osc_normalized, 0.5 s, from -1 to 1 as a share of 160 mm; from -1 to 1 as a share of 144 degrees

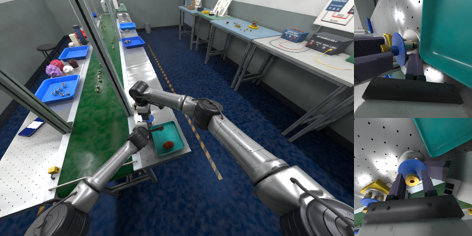R 687 -189 73, 1 0 -100, -77 64 -1, 38. L 661 -157 24, 68 -48 -55, -45 31 -84, 0. Base. Head -38 50. Camera 221 -47 590, 51 -40 -77, -62 -79 0

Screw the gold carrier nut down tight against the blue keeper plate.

[0.000, 0.001, 0.011, 0.000, 0.000, 0.341, 0.19, 0.000, 0.000, 0.000, 0.000, 0.000, 0.000, 1.00, 0.000, 0.000, 0.000, 0.000, 0.000]
